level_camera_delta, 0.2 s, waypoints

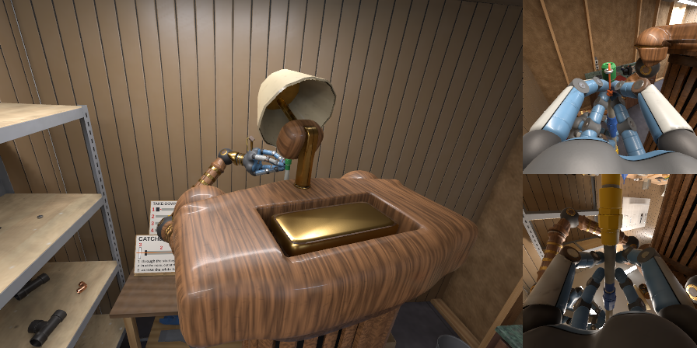R 140 611 1000, -73 -1 -68, 49 -71 -51, 30, tips 0 -25 178, 25 0 178, 0 24 178, -24 -1 178. L 107 387 1013, 91 -3 -42, -33 -67 -66, 3, tips 0 15 179, 16 1 179, 3 -8 182, -8 3 183. Base. Camera 1127, 2 39 92, 100 -5 0

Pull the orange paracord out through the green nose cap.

R500499500501500499485t501508496i487495494m493489494r511506495 L488523505499500501497t500497498i496500498m498509495r511498495 B500500500
